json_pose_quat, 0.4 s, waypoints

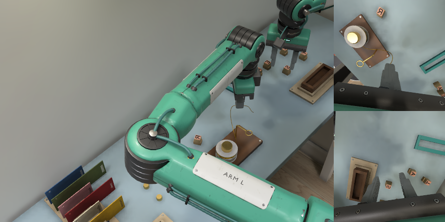R 451 -282 896, 1 1 -100, 96 29 1, 44. L 474 -67 908, 0 0 -100, 60 -80 0, 0. Camera 131 640 1785, 42 -50 -76, -81 -58 -7
{"right": {"position": [0.451, -0.282, 0.896], "rotation": [0.001, -0.596, -0.803, -0.007], "gripper": 0.044}, "left": {"position": [0.474, -0.067, 0.908], "rotation": [0.000, 0.949, 0.317, 0.000], "gripper": 0.000}}

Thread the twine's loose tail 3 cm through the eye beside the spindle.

{"right": {"position": [0.451, -0.282, 0.897], "rotation": [0.000, -0.596, -0.803, -0.006]}, "left": {"position": [0.462, -0.012, 0.941], "rotation": [-0.002, 0.948, 0.317, 0.004]}}
